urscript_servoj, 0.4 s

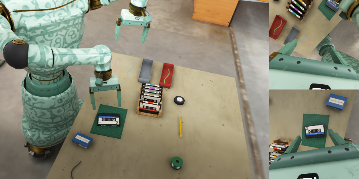R joints 114 9 -104 89 -134 96 -93, 595 -17 90, 37 -11 -92, -54 -84 -11, 94. L joints 138 45 -98 105 160 -116 74, 479 187 282, -4 -11 -99, -44 -89 12, 110. Torso joints 182. Camera 1150 -480 854, -49 55 -67, 66 74 12
servoj([1.9826, 0.1618, -1.8165, 1.5520, -2.3451, 1.6755, -1.6179]) # right
rq_move(37) # right
servoj([2.4133, 0.7902, -1.7041, 1.8400, 2.7844, -2.0201, 1.2861]) # left
rq_move(0) # left
set_torso([0.182])

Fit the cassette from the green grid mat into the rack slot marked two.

servoj([1.9241, 0.1459, -1.7632, 1.3700, -2.1867, 1.6698, -1.7755]) # right
rq_move(0) # right
servoj([2.4137, 0.7920, -1.7039, 1.8417, 2.7832, -2.0194, 1.2873]) # left
